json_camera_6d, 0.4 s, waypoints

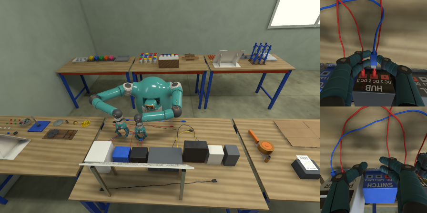R -316 244 1297, 4 80 59, 100 0 -5, 27, tips 0 -23 145, 12 21 146, -12 22 146. L -162 275 1304, 2 79 61, 100 2 -6, 10, tips 0 14 144, 12 -13 146, -12 -12 146. Base. Camera 1966, -4 -78 -63
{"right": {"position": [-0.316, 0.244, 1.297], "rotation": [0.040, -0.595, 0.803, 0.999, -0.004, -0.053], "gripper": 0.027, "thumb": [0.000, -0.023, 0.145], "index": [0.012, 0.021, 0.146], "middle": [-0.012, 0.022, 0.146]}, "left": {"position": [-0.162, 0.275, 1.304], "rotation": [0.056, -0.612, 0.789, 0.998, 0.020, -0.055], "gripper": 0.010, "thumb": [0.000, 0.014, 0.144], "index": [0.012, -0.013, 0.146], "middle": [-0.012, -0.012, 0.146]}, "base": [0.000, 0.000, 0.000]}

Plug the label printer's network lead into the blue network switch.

{"right": {"position": [-0.316, 0.244, 1.297], "rotation": [0.040, -0.595, 0.803, 0.999, -0.004, -0.053], "gripper": 0.027, "thumb": [0.000, -0.023, 0.145], "index": [0.012, 0.022, 0.146], "middle": [-0.012, 0.021, 0.146]}, "left": {"position": [-0.162, 0.276, 1.304], "rotation": [0.056, -0.612, 0.789, 0.998, 0.020, -0.055], "gripper": 0.000, "thumb": [0.000, -0.010, 0.132], "index": [0.012, 0.008, 0.136], "middle": [-0.012, 0.010, 0.135]}, "base": [0.001, -0.066, 0.003]}
